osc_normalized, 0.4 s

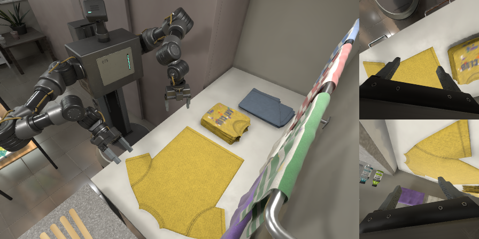R 581 -288 965, 83 13 -54, -42 78 -46, 94. L 559 56 1005, 2 1 -100, 56 83 2, 94. Base. Camera 1041 -470 1649, -46 52 -72, 72 69 4

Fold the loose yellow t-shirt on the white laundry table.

[-0.032, 0.038, -0.012, -0.357, 0.155, 0.199, -0.71, 0.010, 0.028, -0.046, 0.000, -0.021, -0.392, -0.71, 0.000, 0.000, 0.000]
